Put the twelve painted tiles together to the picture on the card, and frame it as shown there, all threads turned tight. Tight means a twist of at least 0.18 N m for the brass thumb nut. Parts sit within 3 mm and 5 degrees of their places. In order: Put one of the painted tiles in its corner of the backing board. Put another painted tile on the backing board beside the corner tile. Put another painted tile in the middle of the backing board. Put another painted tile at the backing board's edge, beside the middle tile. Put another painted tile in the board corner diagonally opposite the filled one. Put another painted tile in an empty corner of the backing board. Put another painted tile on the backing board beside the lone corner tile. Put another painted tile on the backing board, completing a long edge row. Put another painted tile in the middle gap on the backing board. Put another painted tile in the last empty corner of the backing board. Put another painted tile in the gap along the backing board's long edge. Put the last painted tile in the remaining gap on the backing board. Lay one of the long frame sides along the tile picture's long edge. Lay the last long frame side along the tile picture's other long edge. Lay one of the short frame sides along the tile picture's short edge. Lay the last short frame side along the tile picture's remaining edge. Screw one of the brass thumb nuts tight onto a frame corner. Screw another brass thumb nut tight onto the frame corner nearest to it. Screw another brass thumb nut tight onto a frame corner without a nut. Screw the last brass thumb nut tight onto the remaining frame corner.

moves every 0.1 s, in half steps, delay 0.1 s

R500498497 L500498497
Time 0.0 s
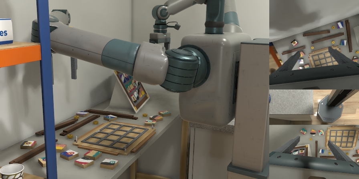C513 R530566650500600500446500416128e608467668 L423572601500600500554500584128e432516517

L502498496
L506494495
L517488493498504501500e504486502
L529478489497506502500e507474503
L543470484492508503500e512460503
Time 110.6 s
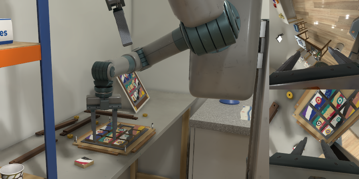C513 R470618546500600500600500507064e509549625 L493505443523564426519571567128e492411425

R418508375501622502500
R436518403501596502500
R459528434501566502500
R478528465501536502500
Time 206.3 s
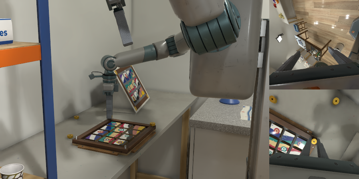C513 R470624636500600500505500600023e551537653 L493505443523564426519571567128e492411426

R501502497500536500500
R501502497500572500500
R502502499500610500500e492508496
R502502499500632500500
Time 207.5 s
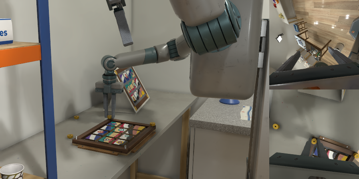C513 R470624637500600500595500469023e553541651 L493505443523564426519571567128e492411426

R501502497500656500500
R501502497500656500500
R501502497500656500500
R501500497500656500500
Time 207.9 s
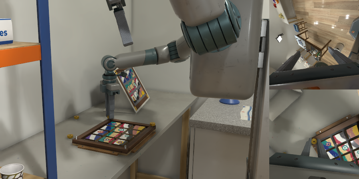C513 R470624636500600500540500408023e553543650 L493505443523564426519571567128e492411426

R501500497500656500500
R501500497500656500500
R501500497500656500500
R501500497500656500500e501522489
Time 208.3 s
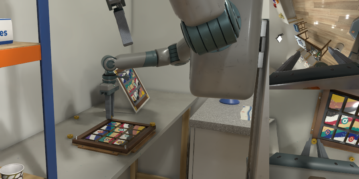C513 R470624636500600500458500409023e554547649 L493505443523564426519571567128e492411426

R501500497500656500500
R499500498500658500500
R499500498500660500500
R499500498501662502500
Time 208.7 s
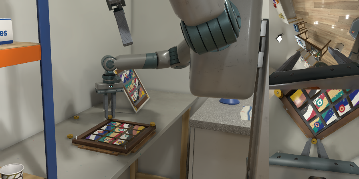C513 R470624636500600500404500472023e554550648 L493505443523564426519571567128e492411426

R499500498501660502500e499528485
R499500498501648502500
R501500497500618500500
R502500499500548500500
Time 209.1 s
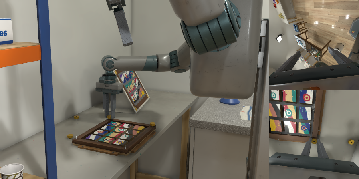C513 R470624636500600500411500545023e555555646 L493505443523564426519571567128e492411426

R502500499500472500510
R502500499500408500508
R502500499500370500500
R502498499501350502500
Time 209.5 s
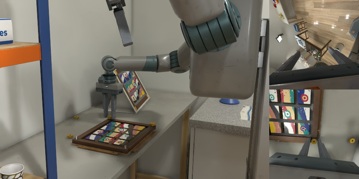C513 R470625636500600500409500541031e555555645 L493505443523564426519571567128e492411426

R502496499500344500500e494468515
R501496497500342500500
R501496497500344500500
R501496497500344500500
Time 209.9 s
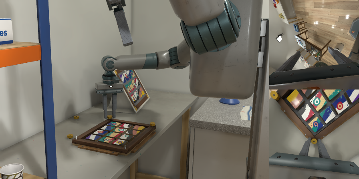C513 R470625636500600500409500458031e554550647 L493505443523564426519571567128e492411426

R503498497500346500500
R501498497500346500500
R503498497500346500500
R501496497500346500500
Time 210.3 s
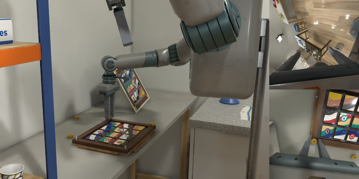C513 R470625636500600500471500404031e554547649 L493505443523564426519571567128e492411426

R501496497500346500500
R501496497500346500500
R502496499500346500500e492478507
R504498499500346500500
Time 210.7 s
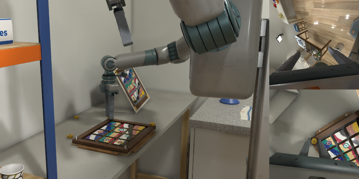C513 R470624636500600500552500415031e553544650 L493505443523564426519571567128e492411426

R501498497500346500500
R501498497500346500500
R501496497500346500500
R501498497500346500500
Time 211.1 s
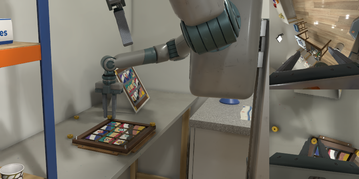C513 R470625636501600500598500483031e552541651 L493505443523564426519571567128e492411426

R501496497500346500500
R501498497500346500500
R502496499500346500500
R502498499498350501500
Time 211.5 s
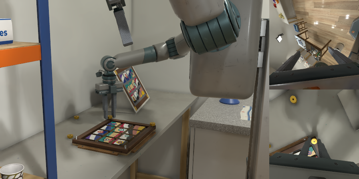C513 R470625636501600500578499562031e552539652 L493505443523564426519571567128e492411426

R501496497498360501500
R501498497500392500500e492488503
R501496497500464500500
R501496497500536500469
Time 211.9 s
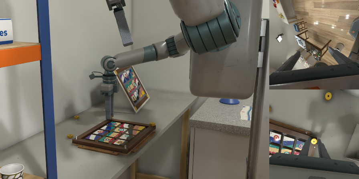C513 R470625636500600500520500598031e551537652 L493505443523564426519571567128e492411426

R501498497500596500500
R501498497500628500500
R501498497500644500500
R501498497500650500500
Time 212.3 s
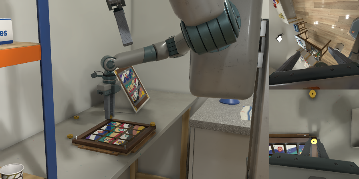C513 R470624636500600500563500578025e551538652 L493505443523564426519571567128e492411426

R501498497500654500500
R501498497500654500500e499512496
R501498497502654499500
R501498497502654499500
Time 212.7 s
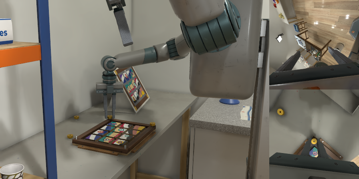C513 R470625636500600500600500506025e552540651 L493505443523564426519571567128e492411426

R501498497500654500500
R501498497500654500500
R501498497500654500500
R501498497500654500500
